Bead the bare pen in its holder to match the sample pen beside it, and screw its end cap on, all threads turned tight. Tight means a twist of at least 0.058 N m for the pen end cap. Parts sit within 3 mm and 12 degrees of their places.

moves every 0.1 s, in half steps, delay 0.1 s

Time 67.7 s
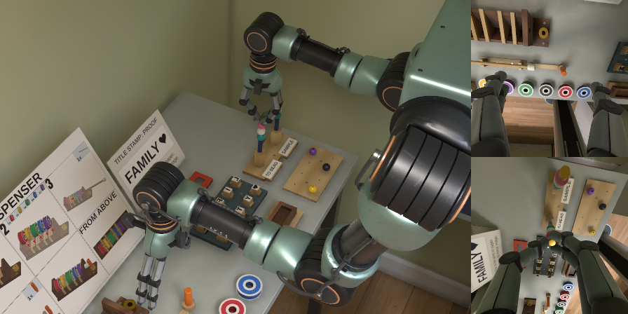C545 R518788575500600500596500471000t500491645i512508646m488509646e587730536 L470788464500600500545500589126t500575645i512426647m488426647e540733426

R501498499500502500500m500496499
R503498497500498500500t500502498i500499499m500498499
R502498496500458500500t500497500i500503500m500503500
R500498494500414500500t500494500i500506500m500505500
R500496494501390501500t500494500i500506500m500506500
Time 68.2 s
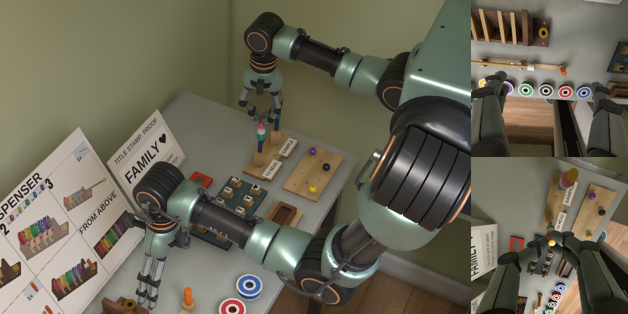C545 R518788575500600500600500501005t500488645i512510646m488511646e587730536 L470788464500600500545500589126t500575645i512426647m488426647e540733426

R503496494501386501500i500506500m500505500
R505498493500386500500i500503500
R503498494500384500500i500501500m500501500
R504498496500388500500
R504498496500386500500i500499500m500499500
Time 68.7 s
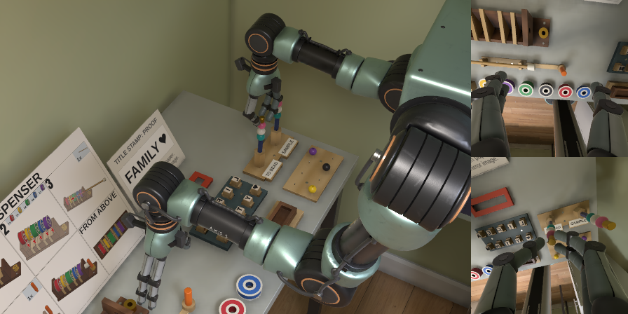C545 R518788574500600500549500587014t500484645i512515646m488515646e588731535 L470788464500600500545500589126t500575645i512426647m488426647e540733426

R506498497500388500500
R504498499500388500500
R506498500500388500500
R506498500500386500500
R506498500500384500500
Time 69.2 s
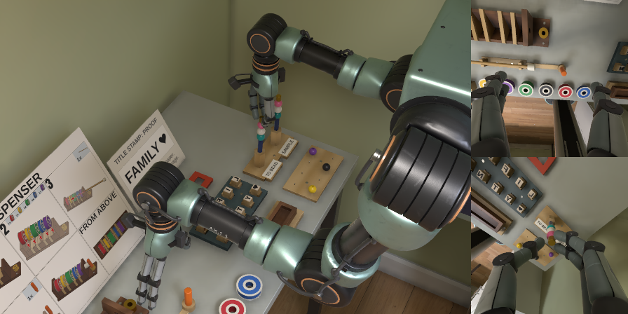C545 R519788574500600500450500586013t500484645i512514646m488514646e589731535 L470788464500600500545500589126t500575645i512426647m488426647e540733426

R506498500500386500500
R504498502500386500500
R504498502500386500500
R501498501500386500500
R501498501500386500500
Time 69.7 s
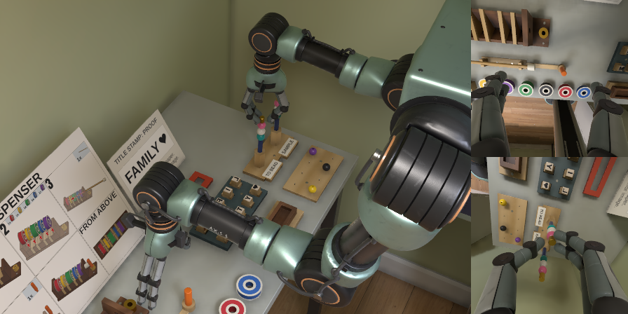C545 R520788575500600500400500501013t500484645i512514646m488514646e589731536 L470788464500600500545500589126t500575645i512426647m488426647e540733426

R500496503500384500500
R500496503500384500500
R499498501500388500500
R497498500500386500500
R497498500500386500500
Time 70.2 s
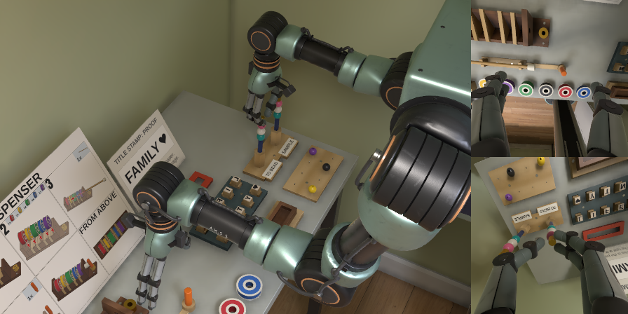C545 R519788576500600500449500414013t500484645i512514646m488514646e588730536 L470788464500600500545500589126t500575645i512426647m488426647e540733426

R499498499501384501500
R499498499501384501500
R497498497500388500500t500503500i500497500m500497500
R497496497500386500500t500504500i500496500m500496500
R497498497500394500500t500504500i500496500m500496500
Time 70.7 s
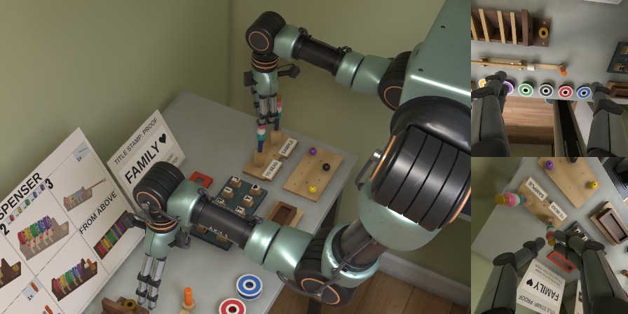C545 R518788576500600500549500413009t500486645i512512646m488512646e587730536 L470788464500600500545500589126t500575645i512426647m488426647e540733426

R500498497500430500500t500504500i500496500m500496500
Rt500504500i500496500m500496500
Rt500504500i500496500m500496500
Rt500499500i500495500m500501500
Rt500501499i500499499m500499499
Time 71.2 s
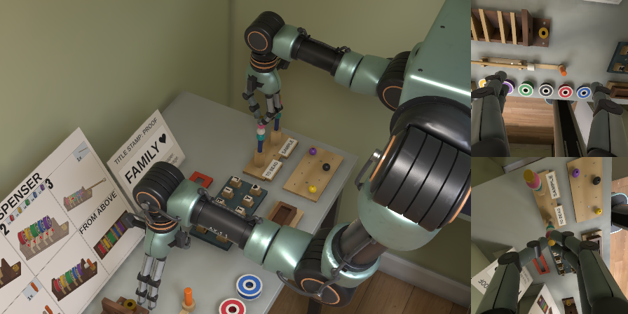C545 R518788575500600500573500432003t500489646i512508647m488509647e587730536 L470788464500600500545500589126t500575645i512426647m488426647e540733426

Rt500505497i500498498m500496498
Rt500506498i500499499m500496499
Rm500497499
Rt500503499
R501496499501506501500t500503499i500497499
